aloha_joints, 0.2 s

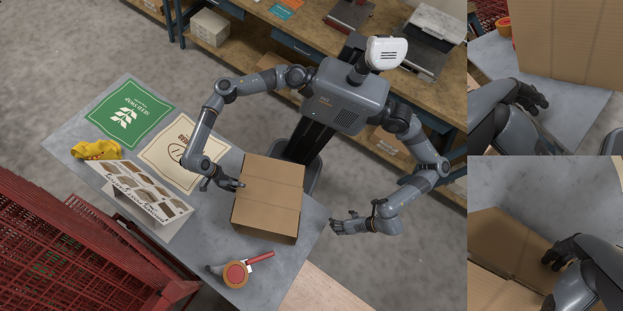R joints 50 67 -54 66 -57 91 -96, 554 -229 192, -24 95 -22, -6 -24 -97, 79, tips 16 -1 124, 28 94 125, 6 95 125, -17 95 121. L joints 4 63 -11 121 88 -73 5, 436 238 96, -43 -24 -87, -77 60 21, 80, tips 17 1 124, 28 -95 124, 6 -95 125, -17 -95 121. Torso joints 662. Base. Camera 921 -151 1299, -40 -13 -91, -45 89 7
[0.064, 1.105, -0.189, 2.106, 1.535, -1.278, 0.082, 0.83, 0.017, 0.001, 0.124, 0.028, -0.095, 0.124, 0.006, -0.095, 0.125, -0.017, -0.095, 0.121, 0.872, 1.171, -0.943, 1.158, -1.000, 1.591, -1.673, 0.83, 0.016, -0.001, 0.124, 0.028, 0.094, 0.125, 0.006, 0.095, 0.125, -0.017, 0.095, 0.121, 0.662, 0.000, 0.000, 0.000]

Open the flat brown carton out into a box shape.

[0.055, 1.093, -0.179, 2.099, 1.543, -1.268, 0.212, 0.83, 0.017, 0.001, 0.124, 0.028, -0.095, 0.124, 0.006, -0.095, 0.125, -0.017, -0.095, 0.121, 0.868, 1.154, -0.949, 1.130, -0.990, 1.602, -1.676, 0.82, 0.017, -0.001, 0.124, 0.028, 0.094, 0.125, 0.006, 0.095, 0.125, -0.017, 0.095, 0.121, 0.662, 0.000, 0.000, 0.000]
